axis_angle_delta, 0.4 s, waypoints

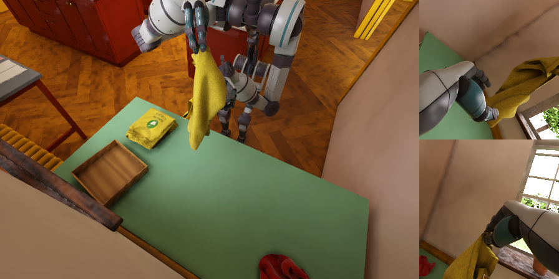R 741 60 647, 56 45 -69, 73 13 67, 0, tips 22 50 154, 29 68 156, 6 61 154. L 622 65 332, 98 -21 0, -21 -98 0, 64, tips 21 -16 153, 30 -100 154, 6 -100 154. Base. Camera 1232 350 974, -51 -26 -82, -48 88 2

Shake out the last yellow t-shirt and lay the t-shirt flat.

right position: 0.0 0.0 0.0; thumb: 0.3 2.8 -1.1; index: -0.1 -1.9 -0.8; middle: 0.1 -0.8 -0.4
left position: 3.2 -1.8 -0.1; rotation: -0.01 -0.06 1.00 3.2; gripper: 8.1; thumb: 0.0 0.9 0.0; index: 0.0 -0.8 0.0; middle: 0.0 -0.8 0.0
base: 0.0 0.0 0.0
